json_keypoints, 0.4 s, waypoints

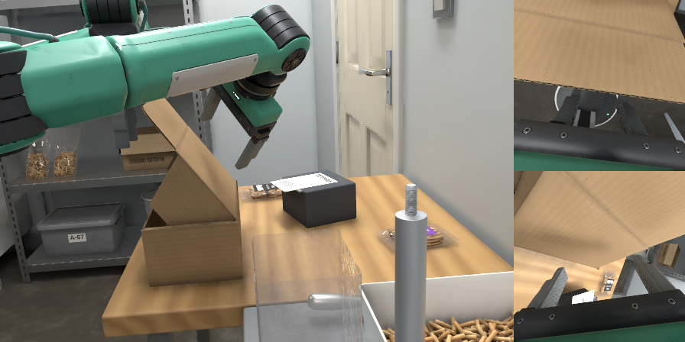R 670 -8 985, -41 55 -73, -49 54 68, 97. L 512 -20 1000, -2 -1 -100, -1 -100 1, 51. Base. Camera 700 -820 1146, 2 96 -26, 100 -4 -7
{"right": {"points": [719.2, -74.6, 1072.0, 699.2, -39.6, 944.8, 641.5, 23.1, 1024.8]}, "left": {"points": [514.7, -18.4, 1120.4, 512.0, -54.9, 1000.8, 512.6, 15.7, 1000.1]}, "base": [0.0, 0.0, 0.000]}

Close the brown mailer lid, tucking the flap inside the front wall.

{"right": {"points": [719.4, -75.2, 1022.3, 699.0, -40.4, 895.1, 640.7, 21.7, 975.2]}, "left": {"points": [525.0, -24.0, 1097.8, 524.3, -59.0, 977.7, 524.3, 11.6, 977.9]}, "base": [0.2, -0.1, 0.000]}
